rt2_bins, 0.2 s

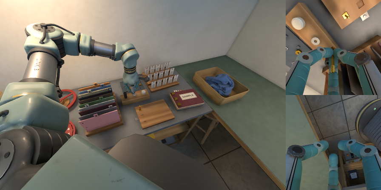R 163 -587 242, 0 0 -100, 0 100 0, 22, tips 0 -19 147, 16 9 146, -16 9 146. L 470 304 141, 0 0 -100, -76 -65 0, 0, tips 0 8 146, 8 -4 146, -7 -4 146. Base. Head 28 48. Camera 95 36 623, 59 31 -75, 46 -89 0

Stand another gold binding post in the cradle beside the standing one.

0 128 128 128 128 128 128 215 128 128 128 128 128 128 128 128 128 111 99 119 129 127 120 255 128 128 128 128 128 128 128 128 128 128 128 128 128 128
